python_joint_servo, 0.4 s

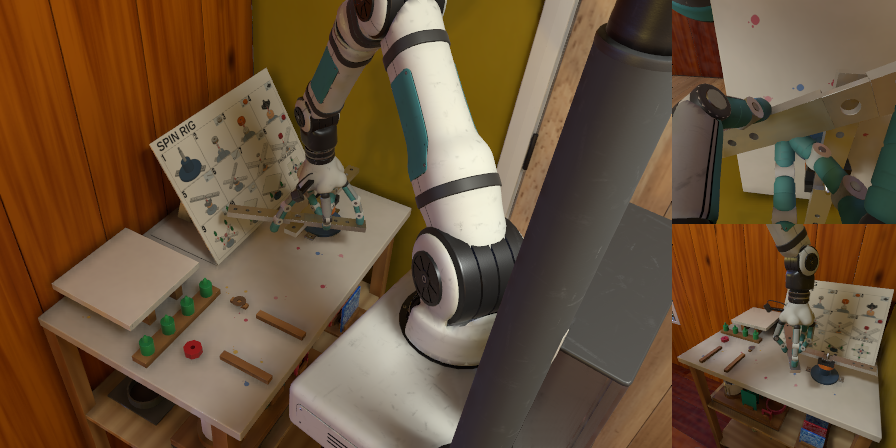R joints 30 42 104 -8 38 20, 493 -272 120, -10 -5 -99, 73 -68 -4, 21, tips 0 -31 145, 109 -35 131, 6 12 147, -6 10 147, -73 -23 151. Torso joints 781. Base. Camera -114 534 952, 44 -62 -65, -78 -62 7
arm.servo_j([0.518, 0.733, 1.813, -0.146, 0.660, 0.346])
arm.gripper.move(0.021)
arm.move_thumb(0.000, -0.031, 0.145)
arm.move_index(0.109, -0.035, 0.131)
arm.move_middle(0.006, 0.012, 0.147)
arm.move_ring(-0.006, 0.010, 0.147)
arm.move_little(-0.073, -0.023, 0.151)
torso.move(0.781)
base.move(0.000, 0.000, 0.000)

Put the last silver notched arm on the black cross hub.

arm.servo_j([0.623, 0.828, 1.591, -0.118, 0.815, 0.565])
arm.gripper.move(0.006)
arm.move_thumb(0.000, -0.016, 0.138)
arm.move_index(0.111, -0.036, 0.129)
arm.move_middle(0.001, 0.000, 0.139)
arm.move_ring(-0.002, 0.003, 0.142)
arm.move_little(-0.072, -0.023, 0.151)
